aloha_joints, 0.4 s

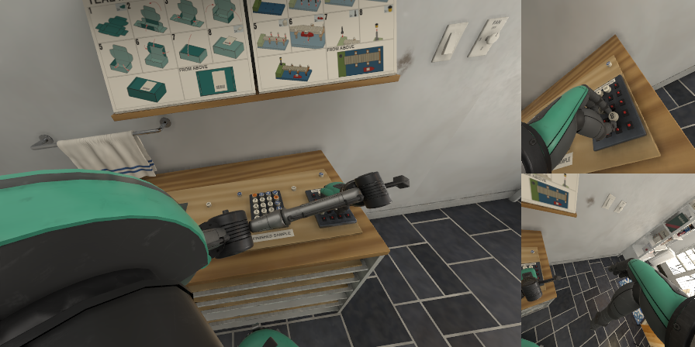R joints 130 29 -71 89 -96 106 -122, 482 -73 1281, 0 0 -100, 100 0 0, 96, tips 15 -12 123, 21 106 124, 4 106 125, -13 107 122, -28 104 102. L joints 40 18 -41 96 -4 -110 87, 536 163 796, 1 0 -100, -56 -83 0, 5, tips 15 -33 124, 15 -62 126, 7 -44 65, -10 -42 58, -22 -41 53. Torso joints 225. Base. Head 43 34. Camera 129 60 1284, 51 56 -65, 67 -73 -10
[0.705, 0.318, -0.724, 1.680, -0.073, -1.915, 1.516, 0.06, 0.015, -0.033, 0.124, 0.015, -0.062, 0.126, 0.007, -0.044, 0.065, -0.010, -0.042, 0.058, -0.022, -0.041, 0.053, 2.261, 0.510, -1.232, 1.551, -1.671, 1.855, -2.130, 1.00, 0.015, -0.012, 0.123, 0.021, 0.106, 0.124, 0.004, 0.106, 0.125, -0.013, 0.107, 0.122, -0.028, 0.104, 0.102, 0.225, 0.000, 0.000, 0.000, 0.750, 0.601]

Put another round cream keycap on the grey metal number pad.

[0.717, 0.314, -0.716, 1.695, -0.067, -1.940, 1.503, 0.11, 0.015, -0.029, 0.124, 0.015, -0.065, 0.125, 0.007, -0.044, 0.066, -0.010, -0.042, 0.058, -0.022, -0.041, 0.053, 2.262, 0.510, -1.232, 1.551, -1.671, 1.855, -2.130, 1.00, 0.015, -0.012, 0.123, 0.021, 0.106, 0.124, 0.004, 0.106, 0.125, -0.013, 0.107, 0.122, -0.028, 0.104, 0.102, 0.225, 0.000, 0.000, 0.000, 0.750, 0.601]
